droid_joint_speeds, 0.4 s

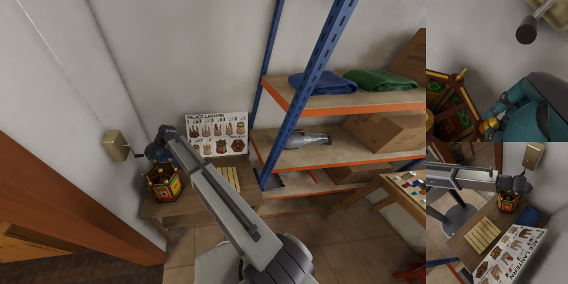R joints -33 92 177 33 -72 -63, 588 468 215, 0 1 -100, -1 100 1, 1, tips 14 40 121, 26 60 122, 5 51 119, -8 29 70, -16 29 61. Torso joints 696. Base. Camera 36 166 880, 71 -5 -70, -7 -100 0

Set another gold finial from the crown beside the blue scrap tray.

[0.00, 0.08, 0.001, -0.01, -0.07, 0.05, 1.00, -0.001, -0.019, 0.013, 0.002, 0.010, 0.006, 0.000, 0.011, 0.003, 0.001, -0.001, -0.009, -0.002, 0.002, -0.003, 0.000, 0.000, 0.000, 0.000]
